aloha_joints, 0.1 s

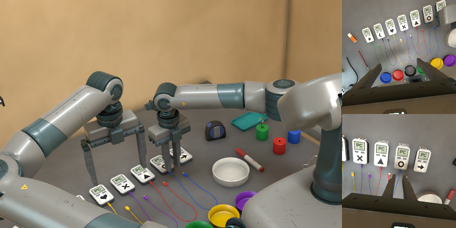R joints 84 6 -89 60 -96 86 -136, 729 -2 54, 0 0 -100, 16 -99 0, 24. L joints 99 41 -87 105 99 -97 64, 589 214 225, 0 0 -100, 0 -100 0, 128. Torso joints 672. Camera -369 465 1043, 76 -33 -55, -44 -90 -7
[1.729, 0.723, -1.524, 1.829, 1.722, -1.685, 1.118, 1.00, 1.458, 0.109, -1.562, 1.039, -1.669, 1.505, -2.367, 0.19, 0.672]

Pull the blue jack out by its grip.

[1.728, 0.723, -1.524, 1.828, 1.721, -1.685, 1.118, 1.00, 1.427, 0.089, -1.574, 0.983, -1.684, 1.474, -2.400, 0.17, 0.672]
